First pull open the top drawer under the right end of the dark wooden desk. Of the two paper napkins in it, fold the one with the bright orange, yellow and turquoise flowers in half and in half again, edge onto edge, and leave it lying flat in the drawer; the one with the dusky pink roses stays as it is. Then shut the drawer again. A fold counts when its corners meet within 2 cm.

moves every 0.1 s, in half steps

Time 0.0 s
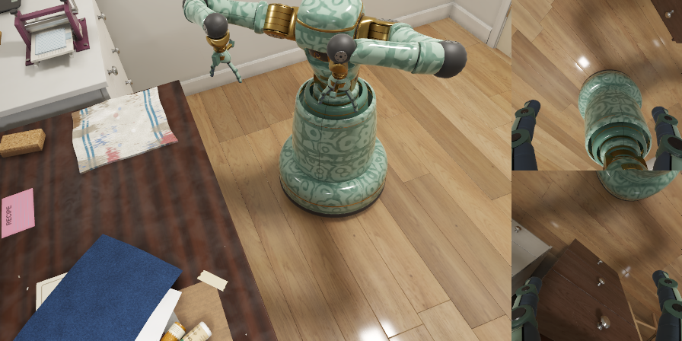C550 R454691505500600500590500456083t500451596i500549597e433662563 L532686456500600500410500543083t500550596i500451597e595654454

R501498502 L501498502
R503498500
R508500497499496496500
R515504491495492491500
R524508482493488485500
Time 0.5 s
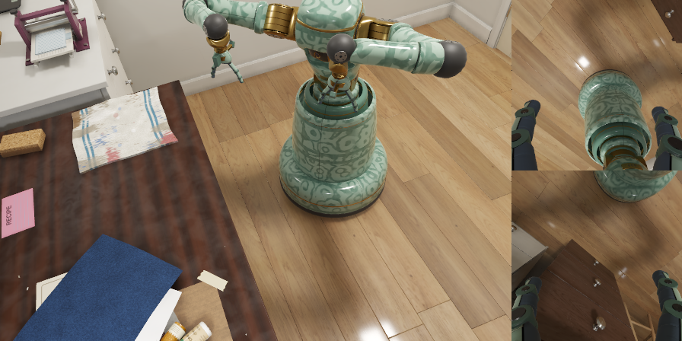C550 R456691504504600499591496459083t500450596i500549597e433661562 L532686456500600500410500543083t500550596i500451597e594654454

R533510474492486481500
R544512468489482473500
R553512461487480467500e499490476
R560510453483478462500e499486470
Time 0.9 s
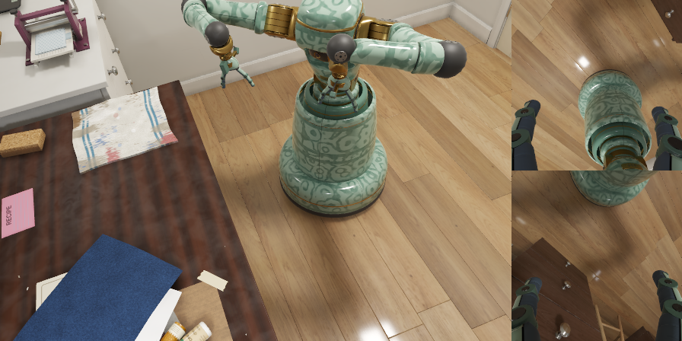C550 R465694497523597493593476472083t500450596i500549597e432661558 L532686456500600500410500543083t500550596i500451597e594654454

R565508447478480459500e500490464
R569506442473484455500e499498463
R568504434469490453500e499500460
R566500428466496453500e502500453
